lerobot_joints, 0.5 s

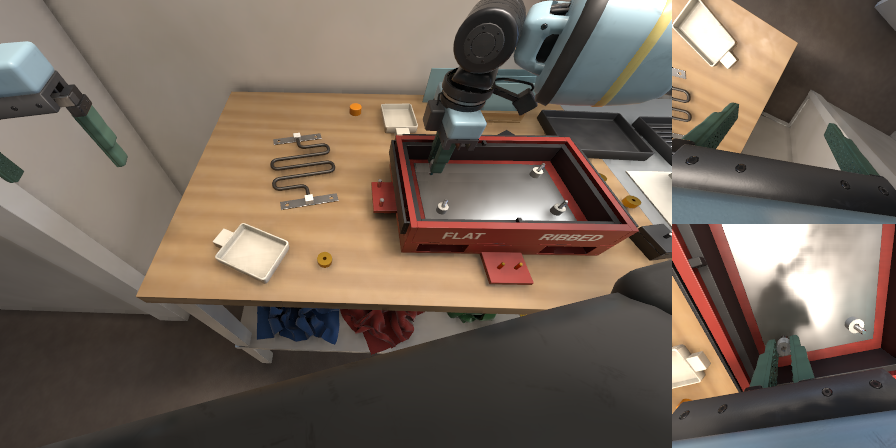R joints 131 52 -103 101 97 -85 -27, 522 -288 76, 1 0 -100, -97 26 0, 16. L joints 141 45 -97 97 106 -97 51, 519 250 192, 0 1 -100, 0 100 1, 110. Torso joints 381. Base. Head -14 55. Camera 193 -17 423, 56 -13 -82, -23 -97 0
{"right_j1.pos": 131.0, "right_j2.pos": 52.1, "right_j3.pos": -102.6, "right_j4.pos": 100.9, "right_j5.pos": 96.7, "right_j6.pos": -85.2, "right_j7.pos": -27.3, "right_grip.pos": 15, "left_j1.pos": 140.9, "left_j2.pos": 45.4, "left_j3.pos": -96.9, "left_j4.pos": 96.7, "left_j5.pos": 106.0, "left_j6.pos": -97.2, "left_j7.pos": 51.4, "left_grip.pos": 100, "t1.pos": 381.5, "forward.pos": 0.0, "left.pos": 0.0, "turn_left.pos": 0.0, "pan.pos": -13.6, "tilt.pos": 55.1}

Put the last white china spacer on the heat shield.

{"right_j1.pos": 130.5, "right_j2.pos": 52.1, "right_j3.pos": -102.5, "right_j4.pos": 101.1, "right_j5.pos": 96.3, "right_j6.pos": -85.0, "right_j7.pos": -27.1, "right_grip.pos": 0, "left_j1.pos": 140.9, "left_j2.pos": 45.5, "left_j3.pos": -96.9, "left_j4.pos": 96.7, "left_j5.pos": 106.0, "left_j6.pos": -97.2, "left_j7.pos": 51.4, "left_grip.pos": 100, "t1.pos": 381.5, "forward.pos": 0.0, "left.pos": 0.0, "turn_left.pos": 0.0, "pan.pos": -13.6, "tilt.pos": 55.1}
